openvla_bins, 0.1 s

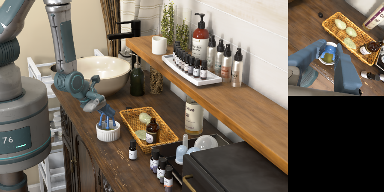R -124 62 1756, 49 45 75, 72 28 -63, 29. Camera 860, 0 -92 -40

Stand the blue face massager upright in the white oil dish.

128 133 131 128 128 128 0
